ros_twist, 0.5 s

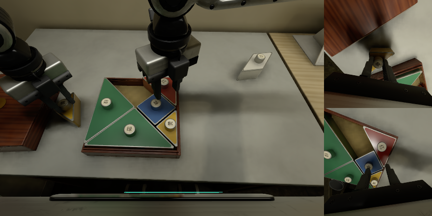R 340 -12 971, 0 0 -100, 50 -87 0, 42. L 332 263 922, 0 0 -100, 76 -65 0, 27. Base. Head 0 58. Camera 109 0 1257, 53 0 -85, 0 -100 0

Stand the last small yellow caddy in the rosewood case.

right_twist: {linear: {x: 0.126, y: -0.224, z: 0.000}, angular: {x: 0.01, y: 0.00, z: 0.05}}
right_gripper: {position: 0.056}
left_twist: {linear: {x: 0.002, y: -0.006, z: 0.071}, angular: {x: 0.00, y: 0.00, z: 0.04}}
left_gripper: {position: 0.000}
cmd_vel: {linear: {x: 0.000, y: 0.000}, angular: {z: 0.000}}
head: {pan: 0.00, tilt: 0.00}
